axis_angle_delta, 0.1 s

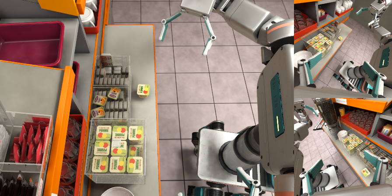R 452 -137 471, 19 75 -64, 96 -27 -3, 144. L 343 289 491, 27 -69 -67, -85 -50 18, 144. Camera 489 395 1107, 7 -45 -89, -99 -16 1

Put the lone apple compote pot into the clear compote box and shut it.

right position: 2.9 6.2 -2.6; rotation: 0.00 -0.04 -1.00 12.0; gripper: 14.4
left position: -0.3 0.8 -0.1; rotation: 0.93 0.34 -0.15 0.4
